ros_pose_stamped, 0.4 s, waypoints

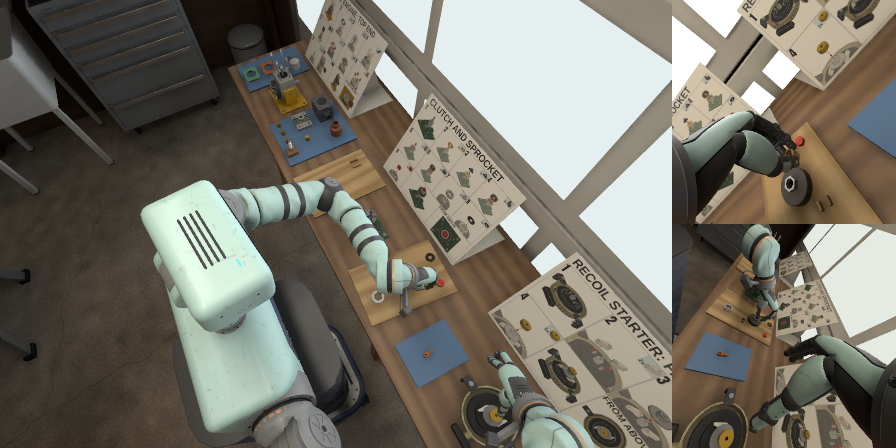R 412 -311 1132, 0 0 -100, 47 88 0, 81, tips 13 -10 103, 18 89 104, 3 90 105. L 441 -38 980, 5 0 -100, -100 3 -5, 6, tips 13 -31 104, 21 -49 105, 5 -51 105. Base. Camera 141 -257 1950, 16 45 -88, 90 -44 -6
right_pose: {position: {x: 0.4124, y: -0.3111, z: 1.1322}, orientation: {x: -0.242, y: -0.970, z: -0.001, w: 0.001}}
right_gripper: {position: 0.0806}
right_thumb: {thumb_x: 0.0127, thumb_y: -0.0104, thumb_z: 0.1033}
right_index: {index_x: 0.0178, index_y: 0.0890, index_z: 0.1043}
right_middle: {middle_x: 0.0034, middle_y: 0.0896, middle_z: 0.1053}
left_pose: {position: {x: 0.4406, y: -0.0384, z: 0.9796}, orientation: {x: -0.698, y: 0.716, z: -0.019, w: 0.019}}
left_gripper: {position: 0.0064}
left_thumb: {thumb_x: 0.0131, thumb_y: -0.0308, thumb_z: 0.1044}
left_index: {index_x: 0.0207, index_y: -0.0490, index_z: 0.1054}
left_middle: {middle_x: 0.0047, middle_y: -0.0506, middle_z: 0.1047}
base: {forward: 0.0000, left: 0.0000, turn_left: 0.000}

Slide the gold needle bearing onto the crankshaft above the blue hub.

right_pose: {position: {x: 0.4123, y: -0.3102, z: 1.1325}, orientation: {x: -0.242, y: -0.970, z: 0.000, w: 0.001}}
right_thumb: {thumb_x: 0.0126, thumb_y: -0.0103, thumb_z: 0.1033}
left_pose: {position: {x: 0.4327, y: 0.0482, z: 1.0141}, orientation: {x: -0.638, y: 0.769, z: -0.020, w: 0.009}}
left_gripper: {position: 0.0000}
left_thumb: {thumb_x: 0.0149, thumb_y: -0.0457, thumb_z: 0.0982}
left_index: {index_x: 0.0188, index_y: -0.0413, index_z: 0.1025}
left_middle: {middle_x: 0.0046, middle_y: -0.0440, middle_z: 0.1018}
base: {forward: -0.0001, left: 0.0000, turn_left: 0.000}
